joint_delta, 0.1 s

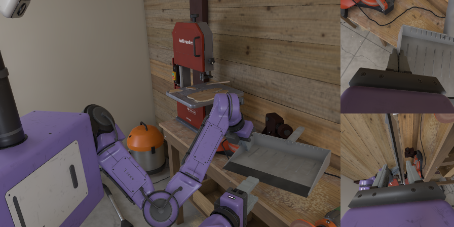R joints 65 3 88 80 127 -17 38, 503 281 234, 39 92 2, 1 2 -100, 47. L joints 42 -15 -142 116 -93 123 -37, 472 508 245, 26 49 -84, 91 -40 5, 7. Torso joints 791. Camera 518 -371 714, -31 88 -37, 95 30 -7

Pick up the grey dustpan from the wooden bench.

R553481443480483461605500 L500499501503503501500493
